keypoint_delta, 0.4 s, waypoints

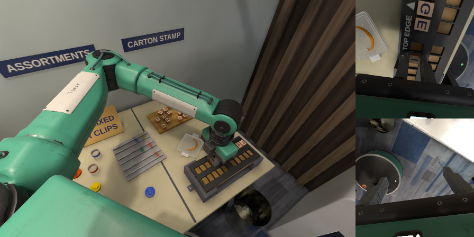R 600 253 -3, 0 100 0, 93 0 -37, 110. L 123 485 278, 0 100 -1, 51 -1 -86, 21. Base. Head 22 45. Camera 560, 0 71 70, 100 0 0

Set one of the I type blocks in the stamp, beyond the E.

R500500501501500500501500500 L500500501507500490494500510 B500500500 E499500
